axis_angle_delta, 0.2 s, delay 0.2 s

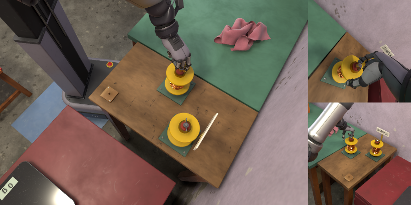R 506 -225 146, 0 0 -100, 72 -69 -1, 40, tips 13 2 104, 15 72 106, 5 37 62, -8 34 55. Base. Camera 466 -582 703, -3 36 -93, 99 12 1

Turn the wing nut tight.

position: -3.3 0.2 -0.1; rotation: -0.06 -0.75 -0.66 0.2; gripper: 4.3; thumb: 0.0 0.0 0.0; index: 0.0 0.5 -0.1; middle: 0.0 0.0 0.0; ring: 0.0 0.0 0.0
base: 0.0 0.0 0.0
